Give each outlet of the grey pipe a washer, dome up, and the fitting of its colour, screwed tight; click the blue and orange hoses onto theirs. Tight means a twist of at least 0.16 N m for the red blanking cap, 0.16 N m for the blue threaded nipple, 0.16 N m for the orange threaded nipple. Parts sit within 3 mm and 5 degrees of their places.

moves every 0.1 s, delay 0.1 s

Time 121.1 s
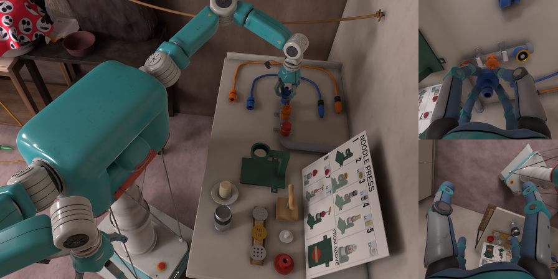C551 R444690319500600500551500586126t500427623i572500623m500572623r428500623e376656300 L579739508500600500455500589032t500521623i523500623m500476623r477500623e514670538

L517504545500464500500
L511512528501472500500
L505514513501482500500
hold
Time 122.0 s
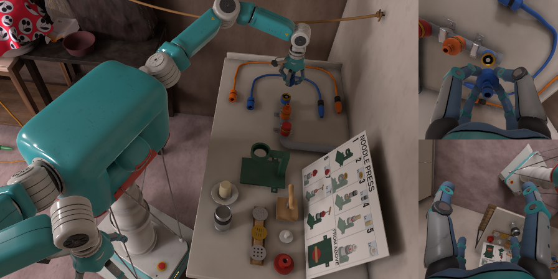C551 R444690319500600500551500586126t500427623i572500623m500572623r428500623e376656300 L586744528500600500412500548032t500521623i523500623m500476623r477500623e516672537

L499504500i486499494m499516494r516499493
L499513500500499500500i486499494m499516494r516499493
L499523499i486499494m499516494r516499493
L499529499i486499494m499516494r516499493
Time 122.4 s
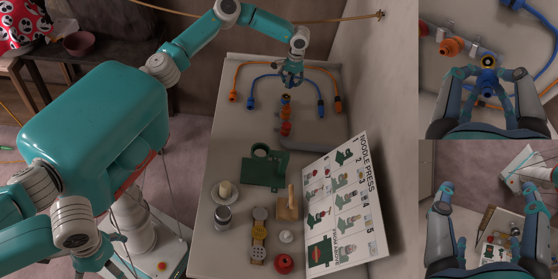C551 R444690319500600500551500586126t500427623i572500623m500572623r428500623e376656300 L586748528500600500412500547032t500521623i523500623m500475623r477500623e517673537

L499527500i486499494m499516494r516499493
L499520501i486499494m499516494r516499493
L499514501i486499494m498516494r516499493
L500511500i486499494m498516494r516499493
